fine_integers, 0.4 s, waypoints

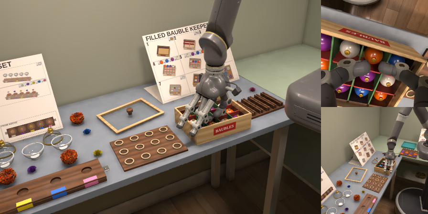R 434 120 867, 1 2 -100, 0 100 2, 12, tips 0 -19 158, 30 125 157, 0 17 160, -30 125 157. Base. Camera -213 811 1455, 70 -51 -49, -62 -78 -7
43377,11994,86714,-10,31343,295,1202,0,-1872,15835,3034,12463,15704,0,1660,16044,-3034,12504,15652,0,0,0

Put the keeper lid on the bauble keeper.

46014,13173,91019,346,31399,584,1207,0,-1867,15849,3034,12476,15691,0,1593,16043,-3034,12512,15627,-11,0,1
